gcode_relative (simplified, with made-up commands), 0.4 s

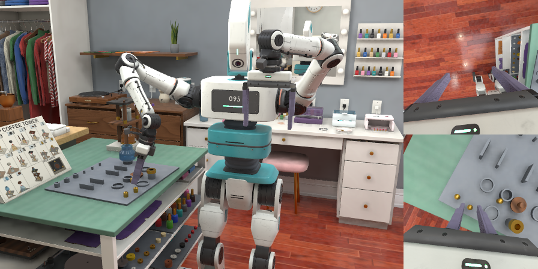R 357 -366 67, 8 -28 -96, -96 -28 0, 38. L 497 195 375, 0 0 -100, 0 -100 0, 128. Base. Camera 1695 383 654, -92 -31 -25, -32 95 0

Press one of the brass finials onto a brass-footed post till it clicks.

T1 G91 G1 X-0.1 Y-0.4 Z-12.0 A0.0 B0.0 C0.0 S38.1
